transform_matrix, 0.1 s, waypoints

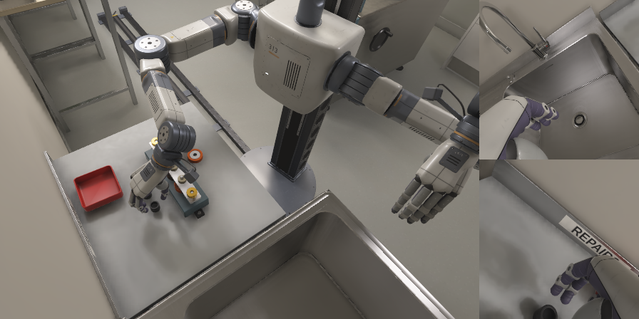R 664 -11 891, 0 0 -100, 98 -22 0, 41, tips 15 19 124, 24 76 126, 6 74 125, -10 42 60, -22 40 54. L 323 480 1110, 0 0 -100, -100 0 0, 96, tips 15 12 123, 21 -106 124, 4 -106 125, -13 -107 122, -28 -104 102. Base. Camera 833 412 1673, -46 -36 -81, -67 74 5
right matrix: 0.218 0.976 0.000 0.664 0.976 -0.218 0.001 -0.011 0.001 0.000 -1.000 0.891; gripper: 0.041; thumb: 0.015 0.019 0.124; index: 0.024 0.076 0.126; middle: 0.006 0.074 0.125; ring: -0.010 0.042 0.060; little: -0.022 0.040 0.054
left matrix: -0.001 -1.000 0.000 0.323 -1.000 0.001 0.000 0.480 0.000 0.000 -1.000 1.110; gripper: 0.096; thumb: 0.015 0.012 0.123; index: 0.021 -0.106 0.124; middle: 0.004 -0.106 0.125; ring: -0.013 -0.107 0.122; little: -0.028 -0.104 0.102
base: 0.000 0.000 0.000

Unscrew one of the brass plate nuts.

right matrix: 0.217 0.976 0.003 0.636 0.976 -0.217 0.000 0.015 0.001 0.003 -1.000 0.945; gripper: 0.040; thumb: 0.015 0.020 0.124; index: 0.024 0.075 0.126; ring: -0.010 0.040 0.064; little: -0.021 0.039 0.059
base: 0.000 -0.001 0.000
